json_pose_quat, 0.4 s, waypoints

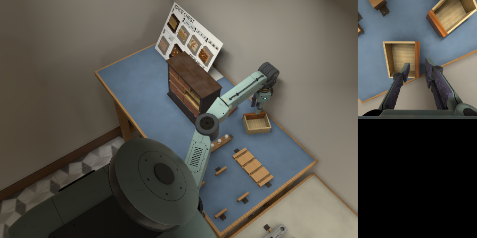R 857 257 94, 0 0 -100, 48 88 0, 36. Base. Camera -3 -302 1339, 33 47 -82, 82 -58 0
{"arm": {"position": [0.857, 0.257, 0.094], "rotation": [0.000, 0.246, 0.969, -0.001], "gripper": 0.036}, "base": [0.000, 0.000, 0.000]}

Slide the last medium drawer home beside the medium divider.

{"arm": {"position": [0.858, 0.256, 0.044], "rotation": [0.001, 0.246, 0.969, -0.001]}}
